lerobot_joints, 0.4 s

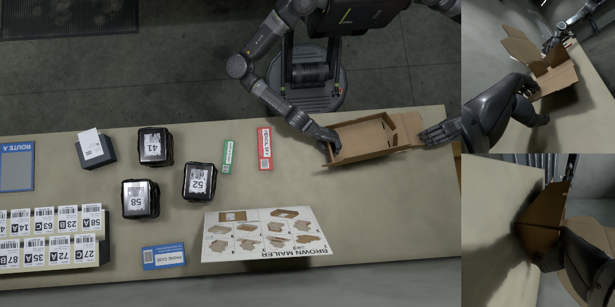R joints 43 46 -48 104 80 -36 -79, 541 -110 31, 74 21 -64, -15 98 15, 3, tips 18 39 123, 17 57 124, 3 57 124, -12 56 121, -27 56 109. L joints 55 65 -60 82 146 -57 -85, 499 278 53, 17 -50 -85, -28 80 -53, 61, tips 15 -9 125, 21 -84 125, 4 -85 125, -12 -84 121, -28 -87 109. Torso joints 266. Base. Camera 722 -518 1339, -15 1 -99, 7 100 0
{"right_j1.pos": 43.5, "right_j2.pos": 45.7, "right_j3.pos": -48.2, "right_j4.pos": 104.0, "right_j5.pos": 79.6, "right_j6.pos": -36.1, "right_j7.pos": -79.2, "right_grip.pos": 3, "right_thumb_x.pos": 17.6, "right_thumb_y.pos": 39.0, "right_thumb_z.pos": 122.8, "right_index_x.pos": 16.6, "right_index_y.pos": 56.9, "right_index_z.pos": 123.9, "right_middle_x.pos": 3.5, "right_middle_y.pos": 56.9, "right_middle_z.pos": 123.5, "right_ring_x.pos": -12.0, "right_ring_y.pos": 56.2, "right_ring_z.pos": 121.1, "right_little_x.pos": -27.5, "right_little_y.pos": 56.2, "right_little_z.pos": 108.7, "left_j1.pos": 55.3, "left_j2.pos": 65.3, "left_j3.pos": -59.9, "left_j4.pos": 81.8, "left_j5.pos": 145.8, "left_j6.pos": -57.0, "left_j7.pos": -85.3, "left_grip.pos": 63, "left_thumb_x.pos": 15.1, "left_thumb_y.pos": -9.2, "left_thumb_z.pos": 124.6, "left_index_x.pos": 21.0, "left_index_y.pos": -84.4, "left_index_z.pos": 125.3, "left_middle_x.pos": 4.1, "left_middle_y.pos": -85.1, "left_middle_z.pos": 125.5, "left_ring_x.pos": -12.4, "left_ring_y.pos": -84.3, "left_ring_z.pos": 121.1, "left_little_x.pos": -27.8, "left_little_y.pos": -86.6, "left_little_z.pos": 108.9, "t1.pos": 265.8, "forward.pos": 0.0, "left.pos": 0.0, "turn_left.pos": 0.0}

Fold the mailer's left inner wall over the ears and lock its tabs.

{"right_j1.pos": 42.7, "right_j2.pos": 45.7, "right_j3.pos": -48.1, "right_j4.pos": 103.8, "right_j5.pos": 79.9, "right_j6.pos": -34.7, "right_j7.pos": -80.6, "right_grip.pos": 0, "right_thumb_x.pos": 21.3, "right_thumb_y.pos": 76.5, "right_thumb_z.pos": 100.0, "right_index_x.pos": 19.5, "right_index_y.pos": 38.5, "right_index_z.pos": 115.8, "right_middle_x.pos": 4.2, "right_middle_y.pos": 49.2, "right_middle_z.pos": 119.9, "right_ring_x.pos": -11.9, "right_ring_y.pos": 51.8, "right_ring_z.pos": 119.5, "right_little_x.pos": -27.5, "right_little_y.pos": 56.1, "right_little_z.pos": 108.7, "left_j1.pos": 52.9, "left_j2.pos": 66.6, "left_j3.pos": -60.4, "left_j4.pos": 91.7, "left_j5.pos": 143.4, "left_j6.pos": -46.3, "left_j7.pos": -80.8, "left_grip.pos": 63, "left_thumb_x.pos": 15.1, "left_thumb_y.pos": -9.7, "left_thumb_z.pos": 124.6, "left_index_x.pos": 21.0, "left_index_y.pos": -84.0, "left_index_z.pos": 125.0, "left_middle_x.pos": 4.1, "left_middle_y.pos": -84.2, "left_middle_z.pos": 125.5, "left_ring_x.pos": -12.3, "left_ring_y.pos": -84.5, "left_ring_z.pos": 121.1, "left_little_x.pos": -27.7, "left_little_y.pos": -86.3, "left_little_z.pos": 109.6, "t1.pos": 265.6, "forward.pos": 0.0, "left.pos": -0.1, "turn_left.pos": 0.0}
